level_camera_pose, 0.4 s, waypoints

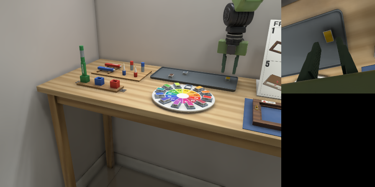R 381 320 917, 0 100 0, 89 0 -46, 34. Base. Camera 361, 0 41 91, 100 0 0
R595580479500600500589500454034 B500500500

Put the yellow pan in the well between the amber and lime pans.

R596581480500600500590500456034
